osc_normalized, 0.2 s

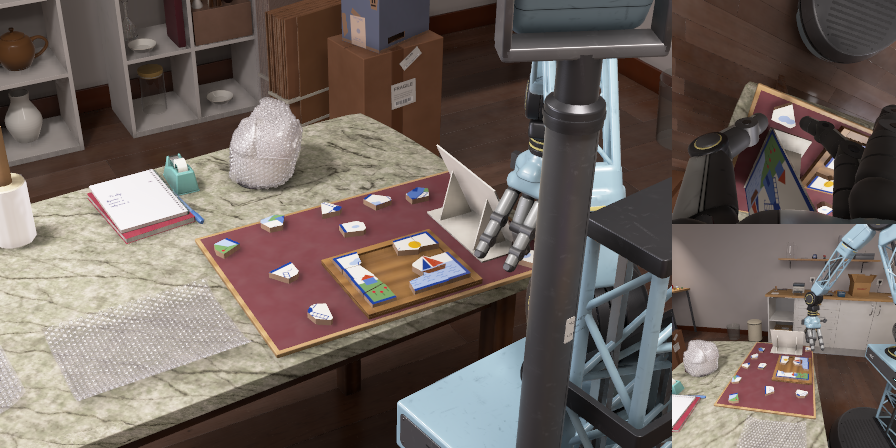R 445 -298 827, 0 3 -100, -20 98 2, 43, tips 0 -34 176, 30 123 158, 0 32 178, -30 125 157. Base. Camera -690 913 1878, 70 -48 -53, -57 -82 -2

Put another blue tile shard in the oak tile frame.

[0.027, 0.006, -0.042, 0.000, 0.000, 0.000, 0.43, 0.000, 0.000, 0.000, 0.000, 0.000, 0.000, 0.000, 0.000, 0.000, 0.000, 0.000, 0.000, 0.000, 0.000, 0.000]
